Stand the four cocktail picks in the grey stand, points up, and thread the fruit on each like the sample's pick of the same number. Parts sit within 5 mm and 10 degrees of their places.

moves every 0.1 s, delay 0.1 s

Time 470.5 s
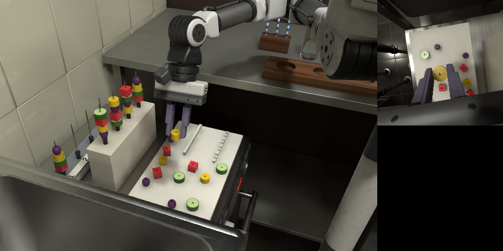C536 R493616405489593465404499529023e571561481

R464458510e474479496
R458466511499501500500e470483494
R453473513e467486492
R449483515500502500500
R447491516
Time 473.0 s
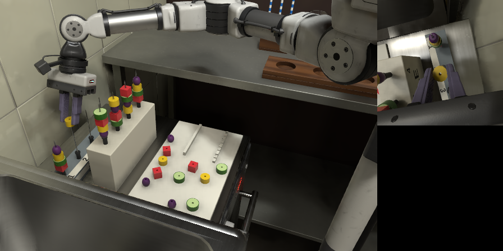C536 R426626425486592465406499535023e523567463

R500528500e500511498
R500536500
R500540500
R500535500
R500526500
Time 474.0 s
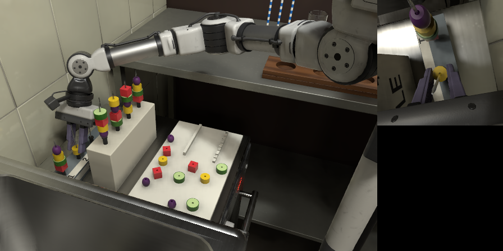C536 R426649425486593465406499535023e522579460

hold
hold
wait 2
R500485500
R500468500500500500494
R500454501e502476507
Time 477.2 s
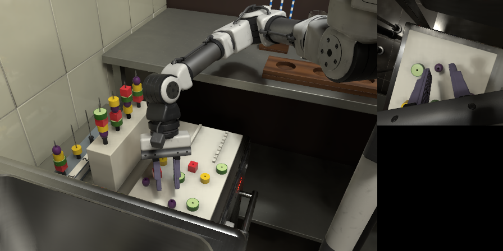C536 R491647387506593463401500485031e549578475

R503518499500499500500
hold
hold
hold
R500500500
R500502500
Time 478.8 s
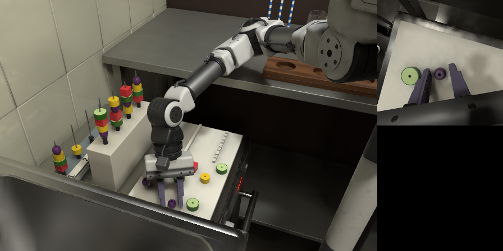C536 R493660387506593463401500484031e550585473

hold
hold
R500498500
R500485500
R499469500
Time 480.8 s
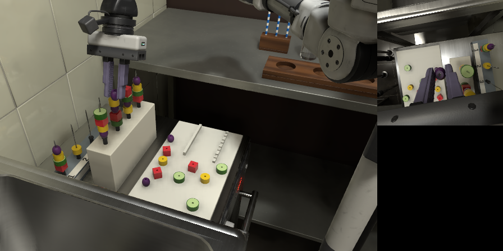C536 R460592406489593464405500530019e543551474

R450504528500512501500e479501490
R453511527500512501500e480503490
R456519525500511501500e481507490
R463530521500510501500
R470539517501509500500
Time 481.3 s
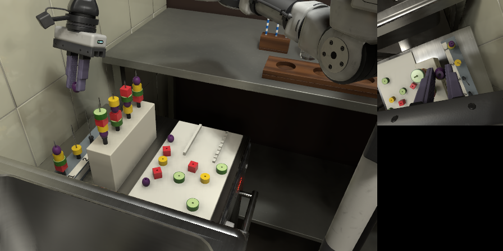C536 R435598420482592466413500549019e532552469

R478545513501507500500
R485547508501505501500e495522496
R492541505500504501500e498518498
R496529502e500512499
R498515501e499507499
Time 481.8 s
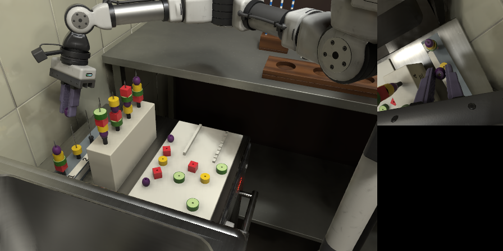C536 R426620425478592469419500558019e527563466

R500505500
hold
hold
R500504500
R500507499
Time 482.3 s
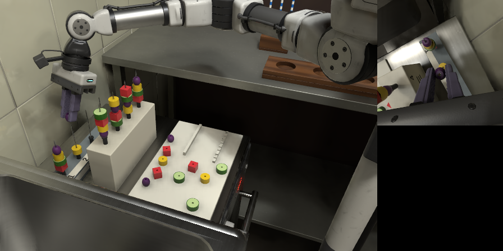C536 R426623426478592469419500558019e527565466

R500509499
R501511500
R501517500
R500523500
R500529500e498514497
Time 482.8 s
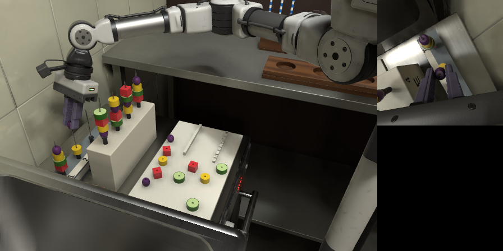C536 R426630425478592469419500558019e527568465

R500532500e499513497
R500529500
R500522500
R500513500
R500506501500500500513
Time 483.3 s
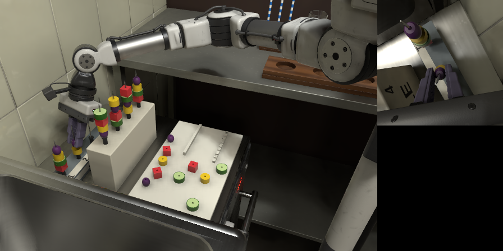C536 R426644425478592469419500558019e526576464

hold
R500501500
hold
hold
hold
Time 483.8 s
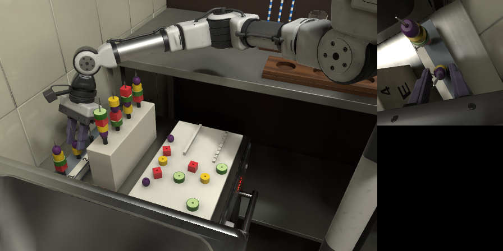C536 R426645425478592469419500558032e526577463

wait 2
R500485500
R500468500500500500509e502482505
R500455500e500475505
R500448500e502473505
R500445500e502472504
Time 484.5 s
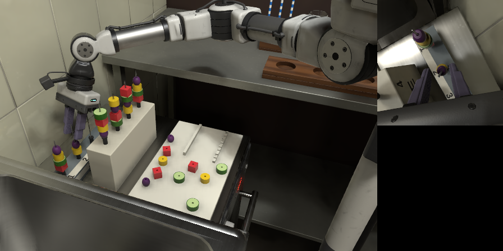C536 R426633425478592469419500558032e527570465

R501445499e500473502
R504445498
R509448495500499500500e505474503
R521456489500497500500e513474507
R534464485500496499500
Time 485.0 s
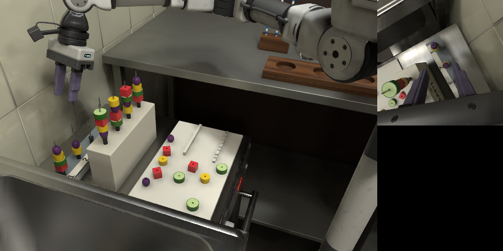C536 R428606425478592469419500558041e528556467

R543477481500495500500
R548492478500494500500
R549504476499494499500e529500514
R549511476499494499500
R548519478500494499500
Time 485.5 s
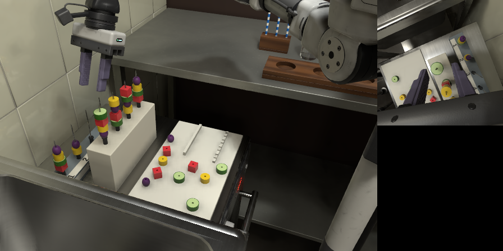C536 R451594414481593467413499550041e542550474

R545527479500494500500e523513509
R540534481499495500500e522514508
R537538483499495499500
R534541484500495499500
R533542484500495500500
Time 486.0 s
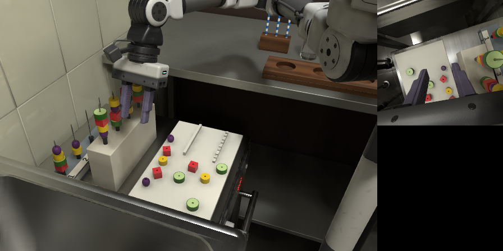C536 R474609402484593466409500541041e554557478

R533542484500495500500e514520503
R533542485500496500500e514519502
R533541485500496500500e513520501
R533541485500496500500e511521499
R532542485500495499500e509519500
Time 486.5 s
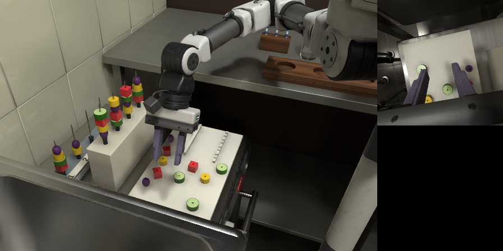C536 R492632394487593465406499533041e562568479

R530541486500496499500
R522536490500497500500
R512529495
R505517498
hold
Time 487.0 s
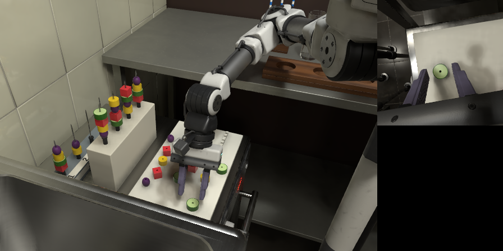C536 R505652387489593464404499527041e566579478

hold
hold
R500510501
R500519501500499500500
R500516500
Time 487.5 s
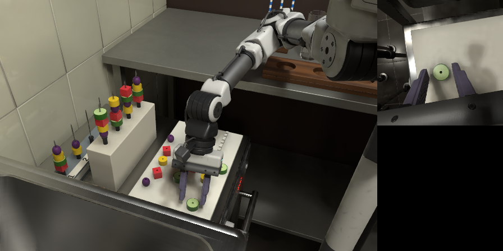C536 R505657387489593464404499527041e566581478

R500508500
hold
hold
R500500500500500500485
hold
hold
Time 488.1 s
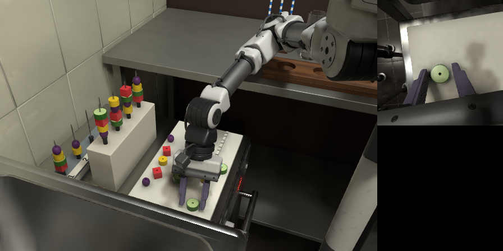C536 R505660387489593464404499527041e566583477

hold
hold
hold
R500497500
R500485500
R499470501
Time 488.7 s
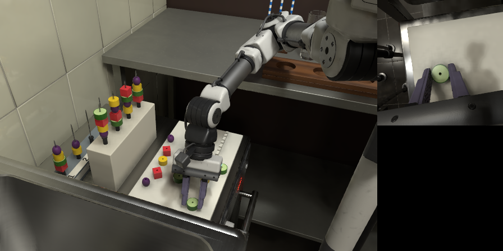C536 R505659387490593464404500527029e566583477

R493458504500501500500
R486452506500502500500
R480451509500503499500
R477451511500503499500e490470502
R475451511500503500500
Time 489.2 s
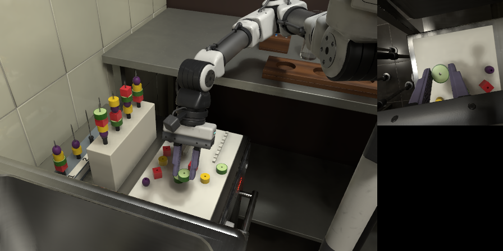C536 R498635391489593464405500530029e564571479

R474452511500503500500
R474452511500503500500
R474452512500503500500
R471454513500504500500e488477497
R467458515499504500500e487477496
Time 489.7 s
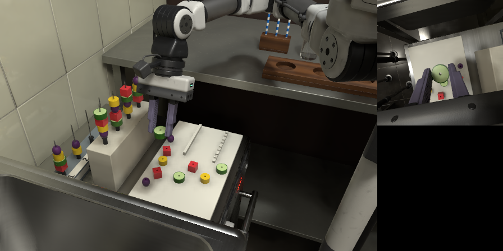C536 R485608397487593465406500535029e559558479

R461465518500505500500
R456473520500506501500
R452483521500506501500e477492492
R450491523500506500500e475495491
R450497524500506500500e474499490
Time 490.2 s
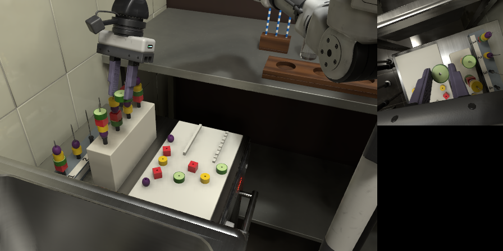C536 R462593408483593466410500544029e549550476

R450502524500506501500e473503489
R451509523500506501500e473504488
R453517522500506501500e473506487
R460527519501506501500e478513489
R467536516501505501500e481518490
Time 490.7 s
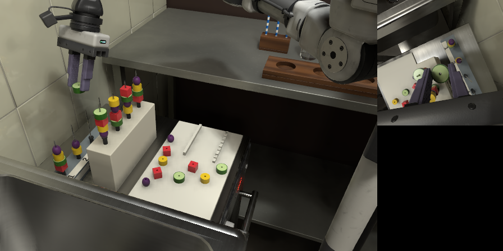C536 R436597420480592468416500554029e534551470

R475543512500504500500e486522492
R482545509500503500500
R490538505
R496529502501501501500
R498515501
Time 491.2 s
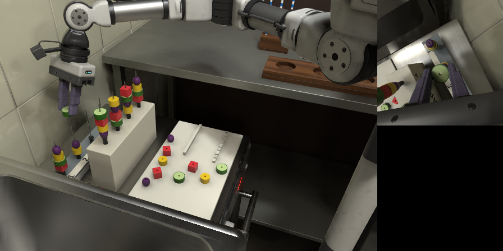C536 R426618425479593469418501558029e527562466

hold
R500501500
hold
R500502500
R500507500
R501513500e500502500
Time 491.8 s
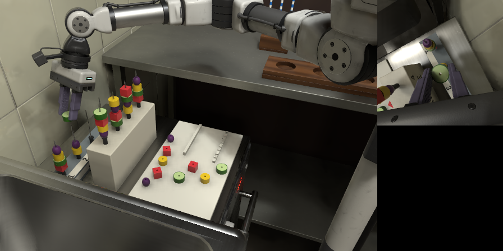C536 R426621425478593470419500558029e527565466

R501514500
R500513500
R500519500
R500526500
R500528500
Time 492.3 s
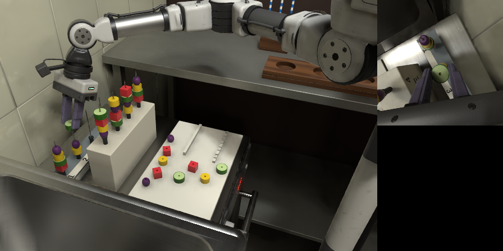C536 R426629425478593470419500558029e527568465

R500524500
R500515500
R500507500500500500513e499501499
Re499496500
R500501500
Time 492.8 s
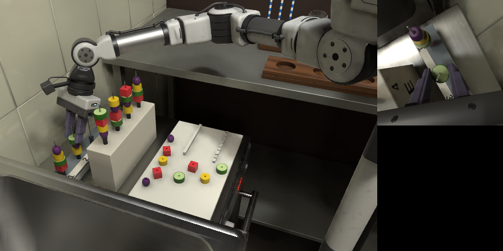C536 R426639425478593469419500558029e526574464

hold
hold
hold
hold
hold
R500485500
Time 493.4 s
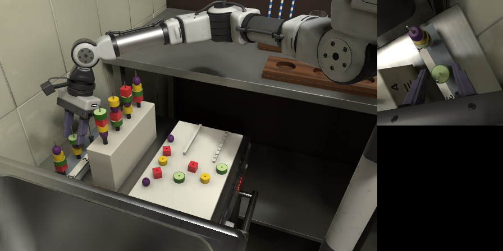C536 R426640425478593469419500558042e526573464

R500468500500500500490
R500454501
R500448500e500472503
R501444499
R503444499500501500500
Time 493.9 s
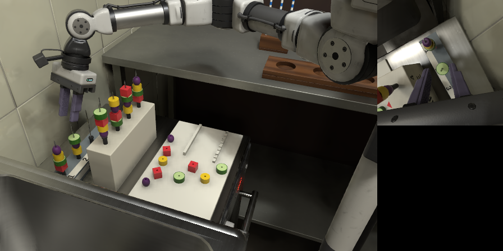C536 R426619425478593470419500558032e527564466

R512448498500504500500e509473506
R522453496500506499500e519470510
R535465493500510499500e530474515
R546478491500513500500e538482518
R552490491499514500500e545487519
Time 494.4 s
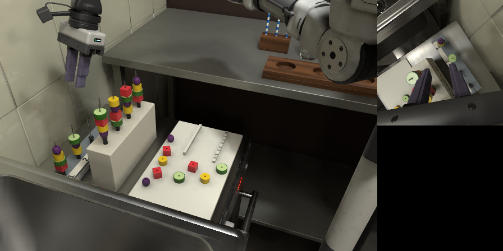C536 R438594423474593473427499568032e535549470

R554497490499515500500e546487516
R554501489499516500500e544489512
R554504490500516499500e544489510
R552513491500515499500e540492507
R547523491499514500500e536497505
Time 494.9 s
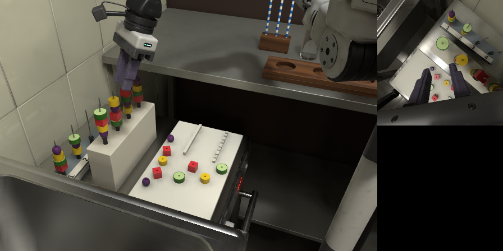C536 R467594417467593482449499586032e559542478

R535537493499511500500
R523547496500508499500
R511553497500506499500e499523504
R504555499499504500500e495526502
R501556500500503500500
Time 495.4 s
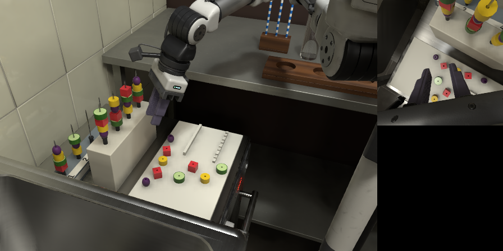C536 R480614415464593487464499593032e570547480

R500555500500503500500
R500555500500502500500
R500553500500502500500e495535498
R501545500e494527496
R501534500500501500500
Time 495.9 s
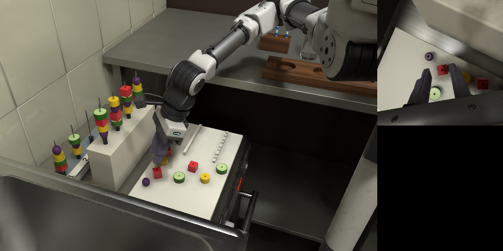C536 R481647414464593488469500595032e566566480

R501518500
R500505500
hold
hold
R500510500
R499518500500501500500
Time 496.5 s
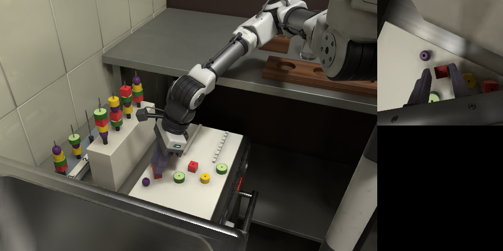C536 R481654414464593489470500595032e565572479

R499516501
R500508500
hold
hold
R500500500500500500485
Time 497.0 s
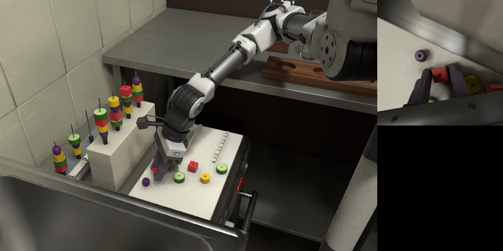C536 R481660414464593489471500596032e565576479

hold
hold
hold
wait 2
R500498500500500500495
R500485501
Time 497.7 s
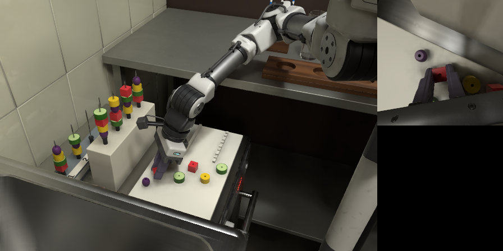C536 R481660414464593489471500596021e565576479

R500470501
R498456500500497500500e498465504
R495449500500494500500
R493446501500492500500
R492446501500491500500
